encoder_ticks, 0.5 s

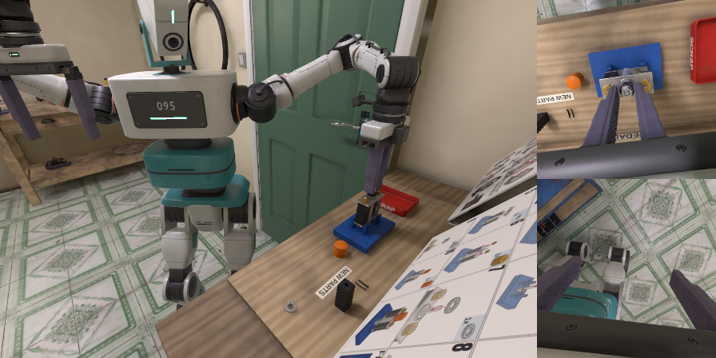R joints 132 44 -87 114 -48 105 -103, 304 -165 1158, 0 0 -100, 0 -100 0, 128. L joints 44 124 -47 115 113 -82 42, 247 532 1000, 1 0 -100, -69 73 -1, 22. Torso joints 342. Camera 784 307 1309, -88 -6 -48, -5 100 -2
3550,2548,1058,3347,1504,3242,877,128,2554,3457,1510,3352,3328,1112,2524,22,342

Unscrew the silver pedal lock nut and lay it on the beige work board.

3550,2548,1057,3347,1503,3242,877,128,2637,3416,1480,3351,3289,1052,1853,22,342
